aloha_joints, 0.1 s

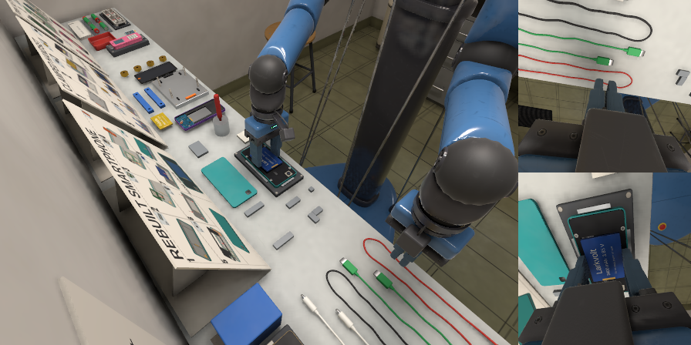R joints -30 -6 94 0 -84 120, 370 -47 38, 7 5 -100, -100 1 -7, 50. L joints 21 -5 108 0 -103 -21, 380 331 118, 0 0 -100, 0 -100 0, 7. Torso joints 786. Base. Camera 693 349 605, -38 -50 -78, -78 63 -2
[0.367, -0.090, 1.887, 0.000, -1.798, -0.367, 0.07, -0.522, -0.099, 1.644, 0.006, -1.461, 2.100, 0.53, 0.786, 0.000, 0.000, 0.000]

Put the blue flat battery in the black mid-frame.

[0.368, -0.089, 1.886, 0.000, -1.798, -0.368, 0.09, -0.524, -0.059, 1.596, 0.002, -1.515, 2.102, 0.48, 0.786, 0.000, 0.000, 0.000]
